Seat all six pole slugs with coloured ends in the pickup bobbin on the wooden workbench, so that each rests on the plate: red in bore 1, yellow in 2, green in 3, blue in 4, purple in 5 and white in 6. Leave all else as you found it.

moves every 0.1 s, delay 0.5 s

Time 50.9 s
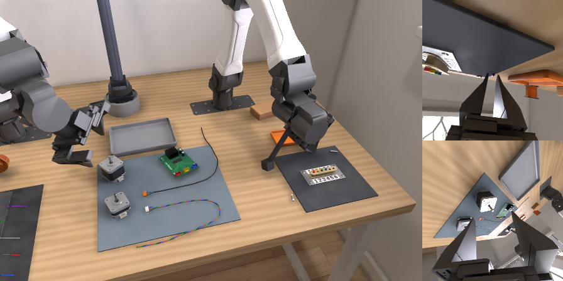C540 R442618384557578526519457588075 L569639406568567531457502590007

L500497500497498505500
L502487498492497510500
L502480495488496514500
L504478491486496515500
L504482487487495516500
L505486485488495518500
L505489482488496518500
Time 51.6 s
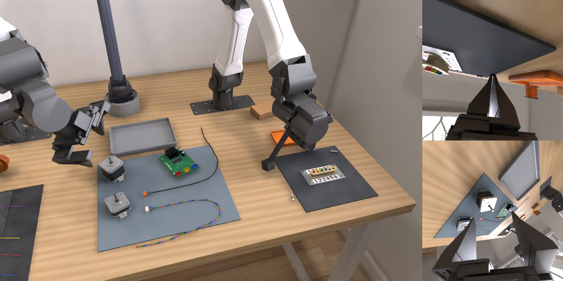C540 R442618384557578526519457588075 L569639406565570531456502590003

L505492482489496517500
L504495481489495518500
L505497480489495518500
L505499480488495517500
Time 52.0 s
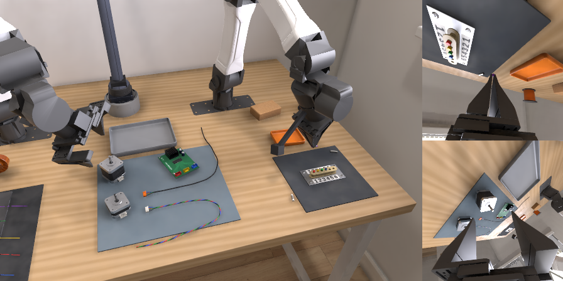C540 R442618384557578526519457588075 L570633404549584523450505586003

L505501482488496517500
L505504484488496517500
L506507485488495517500
L506508488488495517500
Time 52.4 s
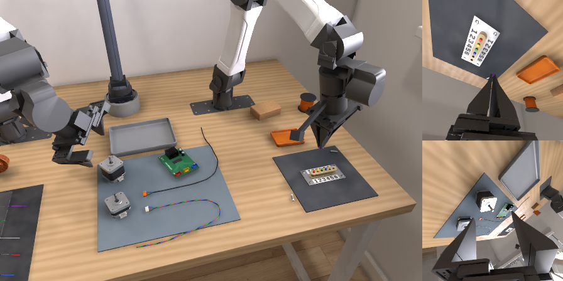C540 R442618384557578526519457588075 L572629396523597509442506581003

L506509491487496516500
L503511497489496515500
L500513501491497514500
L498512502494497511500
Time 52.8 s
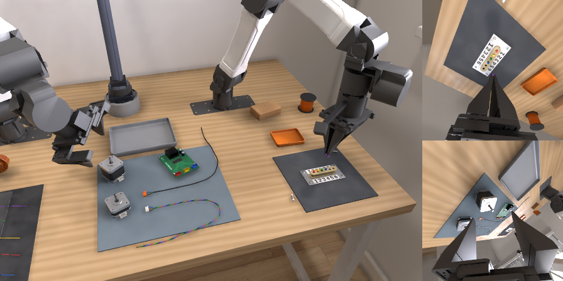C540 R442618384557578526519457588075 L573629390504600496437506577003

L498510502496498508500
hold
hold
hold
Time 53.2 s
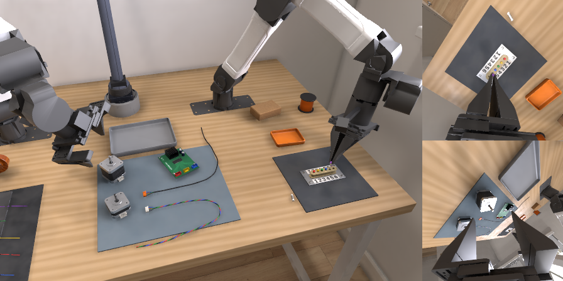C540 R442618384557578526519457588075 L575632386483596480431503572003

hold
hold
L496508501502501502500
L494510500503501503500
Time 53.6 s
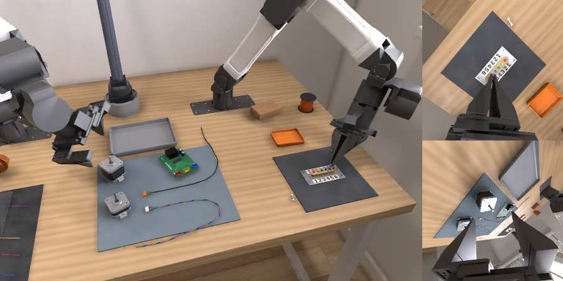C540 R442618384557578526519457588075 L574634386474593473429501571003

L496510502499501506500
L498510503495501510500
L498511504492501513500
L498512505491501513500
L500514505490501513500
L501515506491501512500
L499513504495501508500
L498510502499501504500
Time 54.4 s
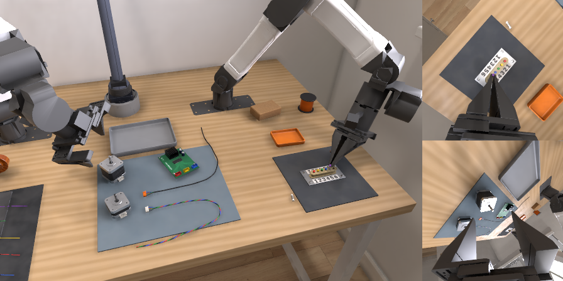C540 R442618384557578526519457588075 L574635386468589468429500571003

L499510503
L499510503
hold
hold
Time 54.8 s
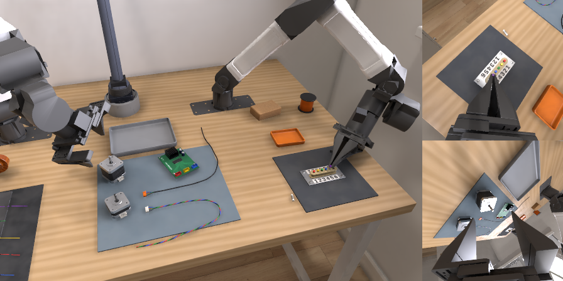C540 R442618384557578526519457588075 L574636387453575453430500571003

L499510503502501501515
hold
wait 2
L500505500500503497500
L501497498498507492500
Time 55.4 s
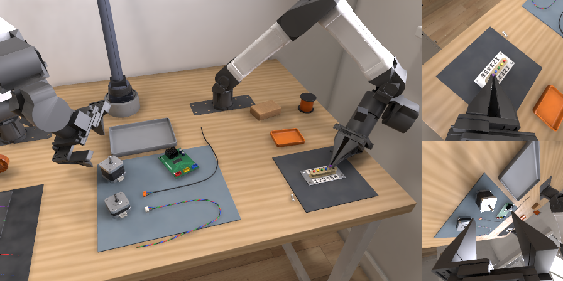C540 R442618384557578526519457588075 L574636387453575453429500571008

L503492496496512487500
L504490495494514483500
L504488494493515481500
L501488495493515482500
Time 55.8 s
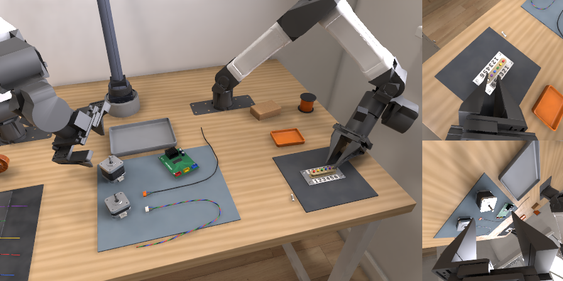C540 R442618384557578526519457588075 L574636387452575454430500571018

L498489495493516483500
L496491495494516483500
L494492495494516484500
L492492495494515484500
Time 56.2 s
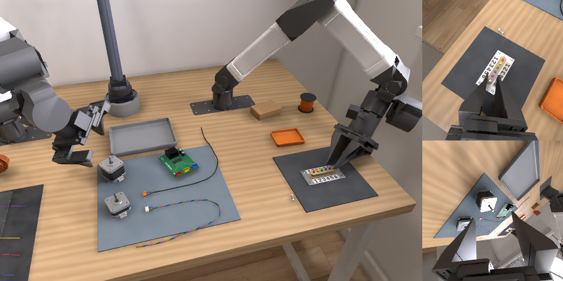C540 R442618384557578526519457588075 L574635386458579456444515581018

L490493494495515484500
L490493493495515484500
L489493492494516484500
L489494493494515484500
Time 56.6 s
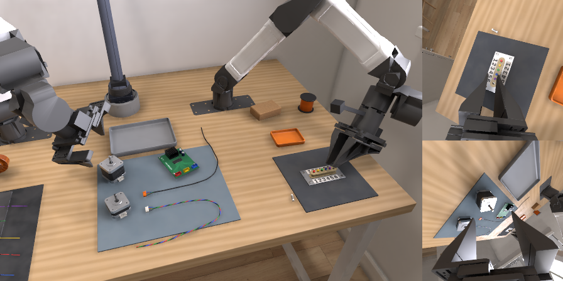C540 R442618384557578526519457588075 L573632384465583457466532589018

L488495492494515484500
L488495492494515484500
L487495491494515484500
L487496491495515484500
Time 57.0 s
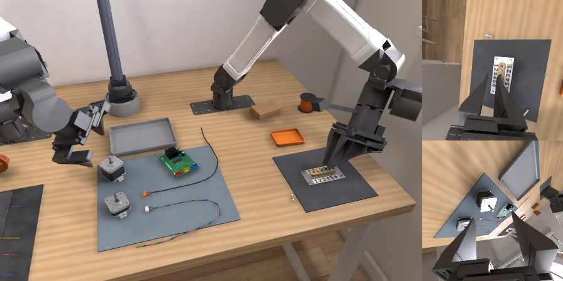C540 R442618384557578526519457588075 L569631382473586457488542590018

L487497491495515484500
L487497491494515484500
L487498491494515484500
L488498491494514484500
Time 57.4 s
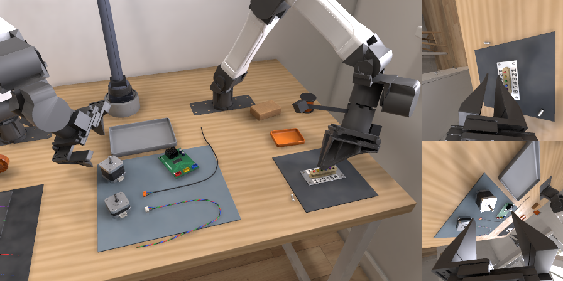C540 R442618384557578526519457588075 L564629378482587454518549585018

L488499491494515484500
L487499492494515484500
L488500492494515485500
L488500493494515485500
